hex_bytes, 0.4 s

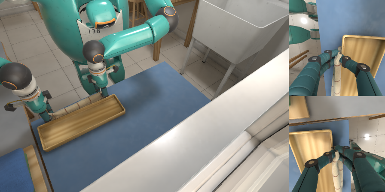R -343 562 335, -6 99 8, -53 -10 84, 0, tips 0 -8 146, 12 4 147, -12 4 148. L -157 566 458, -6 99 9, 54 10 -83, 0, tips 0 9 145, 12 -3 147, -12 -4 145. Base. Camera 615, 4 78 62, 100 -5 0

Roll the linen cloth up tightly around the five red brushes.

7FF7017E7800800800FFF8008008008008008008008008008048FA7F5800800800FFF8008208138007E680D8007E680D800800800
